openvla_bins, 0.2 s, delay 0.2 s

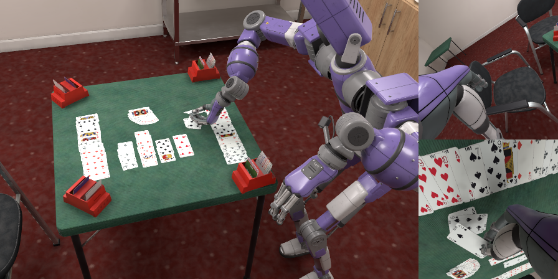R -57 -104 1697, -87 -7 49, 3 98 19, 0, tips 15 42 124, 21 52 125, 4 54 125, -13 48 122. L 199 149 993, -3 74 67, 88 -30 37, 96, tips 15 12 123, 21 -106 124, 4 -106 125, -13 -107 122. Camera 1131, 3 -74 -67

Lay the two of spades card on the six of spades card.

128 131 131 128 128 128 0 128 128 128 128 128 128 128 128 128 128 128 128 128 128 128 128 128 128 255 128 128 128 128 128 128 128 128 128 128 128 128
